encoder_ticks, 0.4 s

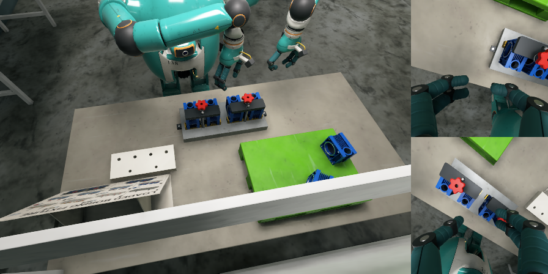R joints 115 13 -63 74 99 -101 139, 381 148 270, 0 0 -100, 62 -78 0, 57, tips 0 -37 145, 12 36 147, -12 37 147. L joints 98 113 -79 130 -71 86 -36, 305 381 221, 0 0 -100, 26 -97 0, 33, tips 0 26 129, 12 -25 131, -12 -24 130. Torso joints 472. Base. Camera 916 -20 822, -50 7 -87, 17 99 -1
3361,2194,1329,2895,3175,894,3635,57,0,-37,145,12,36,147,-12,37,147,3168,3335,1153,3532,1243,3029,1633,33,0,26,129,12,-25,131,-12,-24,130,472,0,0,2048

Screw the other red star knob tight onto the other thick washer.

done
